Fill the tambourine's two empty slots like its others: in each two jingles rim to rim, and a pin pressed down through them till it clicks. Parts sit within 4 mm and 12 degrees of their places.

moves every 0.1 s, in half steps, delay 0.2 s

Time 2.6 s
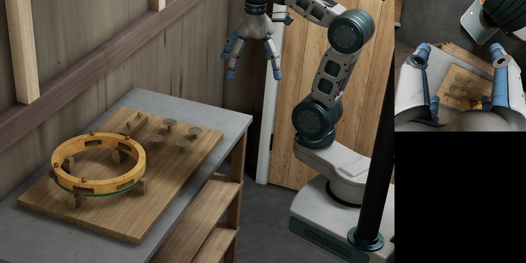C531 R547701672500600500435500424160t500407658i593500658m500593658r407500658e605658635

hold
Ri503500499r497500499
Ri511500495r489500495
Ri518500490r482500490
Ri521500487r478500486
Rr485500490
Ri512500491r488500491
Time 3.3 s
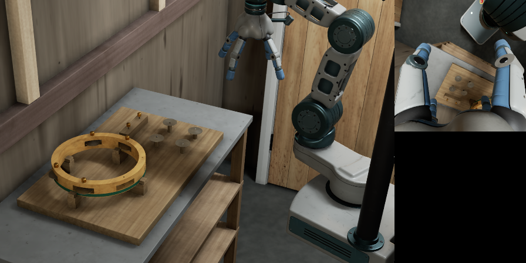C531 R547701672500600500435500424160t500407658i609500649m500593658r391500649e605658635

Ri509500493r492500494
Rr494500495
Ri504500496r496500496
Rr498500498 B505500500
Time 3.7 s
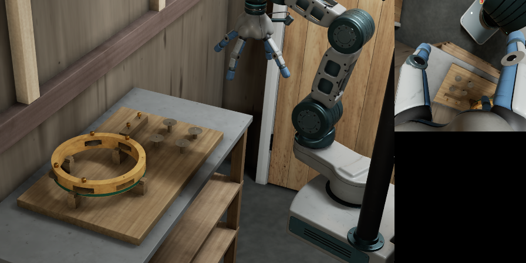C531 R547701672500600500435500424160t500407658i622500640m500593658r378500640e605658635

B514500500
B522500500
Ri500500501 B519500500
hold
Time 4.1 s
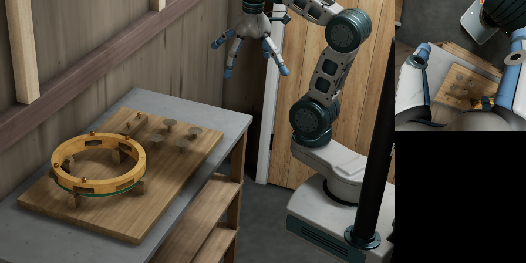C531 R543701676500600500435500424160t500407658i624500638m500593658r376500638e601658639

Ri501500500
hold
hold
hold
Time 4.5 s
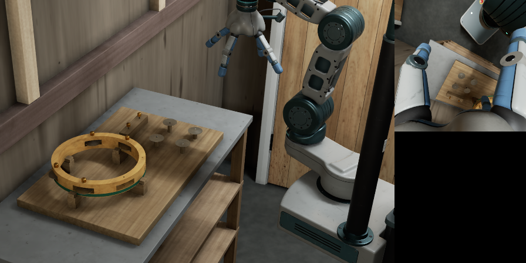C531 R542701677500600500435500424160t500407658i624500638m500593658r376500638e599658640

hold
hold
hold
R481512497500506500500t500509500m500491500
R461526495500512500500t500512500m500488500
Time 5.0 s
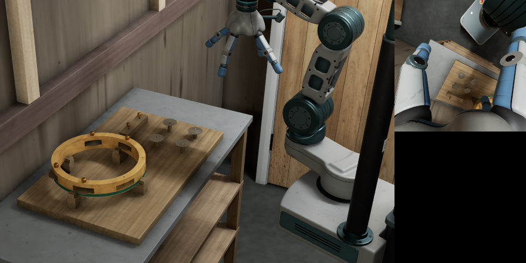C531 R541701677500600500435500424160t500407658i625500638m500593658r376500638e599658640

R442542492500522500500t500511500m500489500
R435554491500532500500t500511499m500490499
R432562490500538500500t500511500m500490500
R435566491500538500500t500511500m500489500
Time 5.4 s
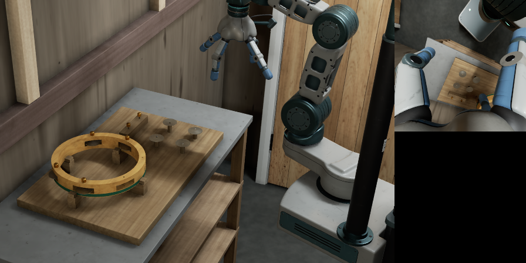C531 R532708676500600500427500432143t500419658i625500638m500581658r376500638e592657641

R444564492501534502500t500510500m500489500
R451558493501528502500t500504500m500491500
R465544495501518502500t500504500m500496500
R480528498t500504500i499500501m500495500
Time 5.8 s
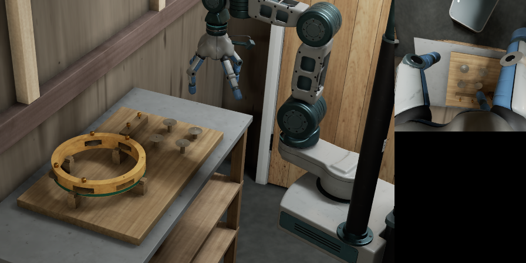C531 R520722674500600500411500453116t500433658i625500638m500569658r376500638e582657642

R493512499t500518499i497500503m500475498r503500503
Rt500508500i499500501m500488500r501500501
Rt500495500i500500499m500505500r499500500
Ri501500499
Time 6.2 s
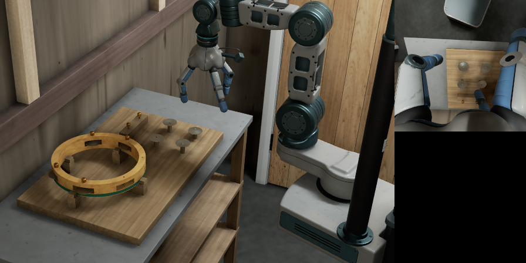C531 R516727674500600500409500459091t500444657i623500639m500554658r377500639e580657642

Rt500493500i501500499
hold
hold
hold
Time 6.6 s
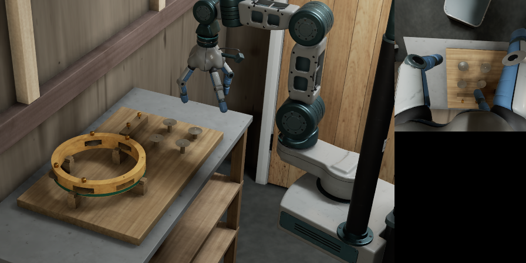C531 R516727674500600500409500458109t500436658i624500638m500564658r376500638e580657642

R486514504500496500500
R471532508500492500500t500506500m500495500
R446546512500484500500t500512500m500489500
R430554515500478500500t500512500m500489500
R424562516500474500500t500512500m500489500
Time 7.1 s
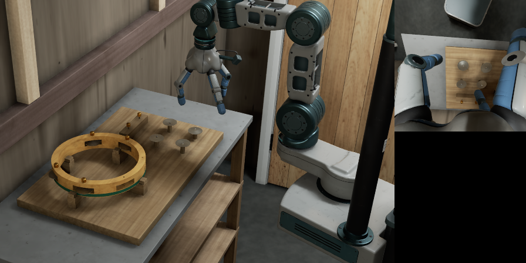C531 R511731675500600500411500455104t500439658i624500638m500562658r376500638e574657645

R428568516500474500500t500512491m500488497
R445566513501478502500t500512483m500488489
R463560510501482502500t500512474m500488482
R480544504t500508483m500487476
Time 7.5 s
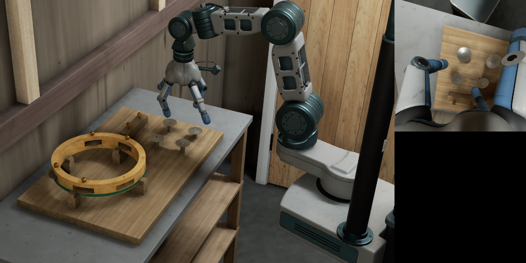C531 R496745678501600499421500439072t500456653i624500638m500548656r376500638e558662651

R491530504501496502500t500500501i497500502m500496498r502500501
R496514502t500501497i501500500m500498492r501500500
Rt500501497m500499495r500500499
Rt500501497i498500502m500499497r502500502
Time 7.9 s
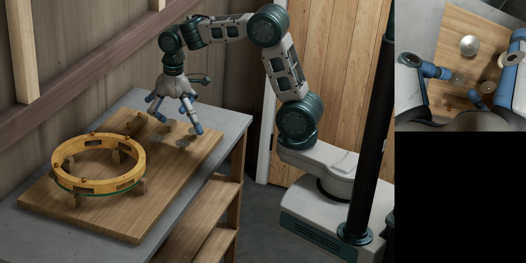C531 R492753679501600500425500434053t500464637i623500639m500536640r377500639e554664653

Rt500502495i500500499m500498491r499500499
Rt500500499i499500501m500500499r499500500
Ri497500503r502500502
Rt500499500i501500500m500501500r499500500
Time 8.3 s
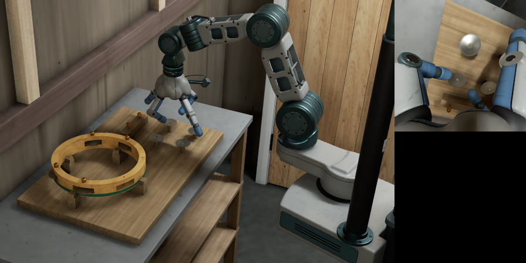C531 R492753679500600500425500434048t500467630i623500639m500534632r377500639e554663652

Rt500501498i497500502m500499498r503500503
Ri499500501r505500504
Rt500501498i502500498m500498495r499500499
R500502500t500501499i501500499m500499499r499500499
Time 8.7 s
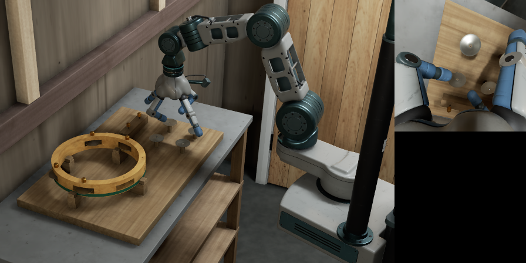C531 R492753679500600500425500434048t500467629i621500641m500534631r379500641e554663653

R500512500t500504499i503500498m500497497r496500496
R500524500m500497498
R500528500
R500524500t500501499i499500500m500497498r499500500
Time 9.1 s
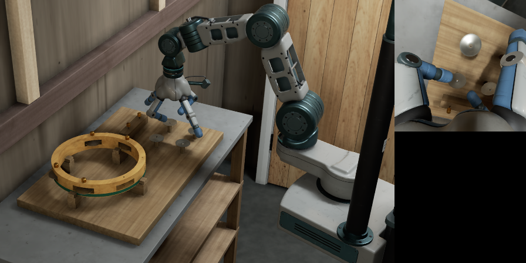C531 R492756679500600500425500434042t500470628i624500638m500531628r377500639e554664653

R500518500i497500502m500497499r502500502
R500514500t500501500i499500500m500499500r500500501
Ri502500499m500500501r499500499
Ri501500499r499500499
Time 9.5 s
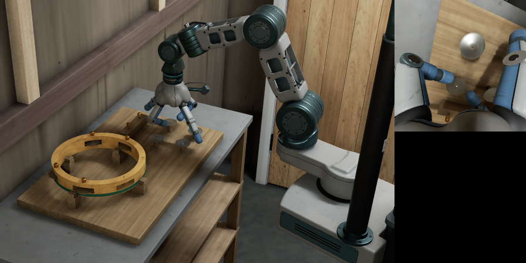C531 R492760679500600500425500434038t500471627i622500639m500528627r377500639e552665654

Ri501500499
Rt500512500m500488500
hold
Rt500512500m500488500
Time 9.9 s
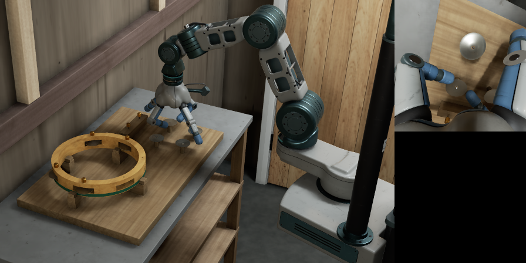C531 R492760679500600500425500434033t500475628i623500638m500527628r376500638e552665654

Rt500502498i500500501m500498498r501500501
Rt500503497i498500502m500496497r505500504
Ri496500504m500495496r506500505
Ri493500506r506500505
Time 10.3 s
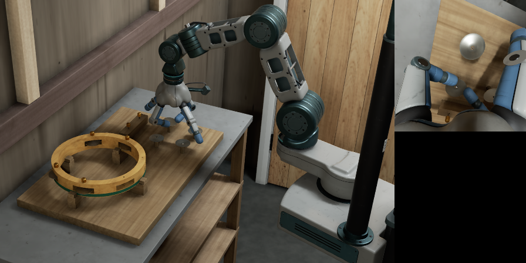C531 R492760679500600500425500434023t500480629i624500638m500522629r378500639e552665653

Ri493500505r505500504
hold
R498496501i496500503r503500502
R498482501
